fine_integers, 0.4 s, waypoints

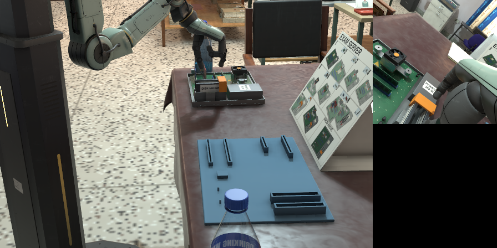R 534 -48 912, 3 -3 -100, 78 -63 4, 29, tips 19 23 149, 19 90 150, 8 52 90, -13 48 79. Base. Camera -669 -1157 1398, 64 66 -40, 71 -70 -2
53392,-4832,91170,27988,13393,246,2880,1920,2302,14915,1917,8963,15025,819,5220,8959,-1337,4826,7941,0,0,0

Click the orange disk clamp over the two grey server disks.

54162,-5501,90541,24524,19127,398,4687,1917,1035,14909,1923,10130,15025,813,5221,8971,-1337,4855,7899,2,4,-4
